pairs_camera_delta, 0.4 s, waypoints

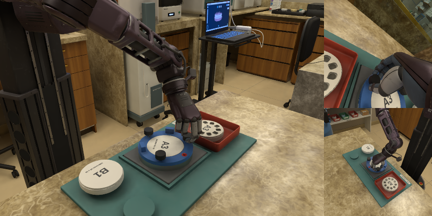R 68 73 662, -2 89 46, 48 41 -77, 17, tips 12 21 105, 19 51 104, 4 50 103, -9 36 47, -18 35 42. Base. Camera 427, 0 -89 -45

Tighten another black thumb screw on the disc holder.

position x=+4 y=+3 z=-5 rotation rx=-0.1 ry=+0.9 rz=-0.2 grip=-12 thumb thumb_x=+4 thumb_y=+13 thumb_z=-3 index index_x=+0 index_y=+1 index_z=+0 middle middle_x=+0 middle_y=+1 middle_z=+0 ring ring_x=+0 ring_y=+0 ring_z=+0 little little_x=+0 little_y=+0 little_z=+0 | base forward=+0 left=+0 turn_left=+0.0
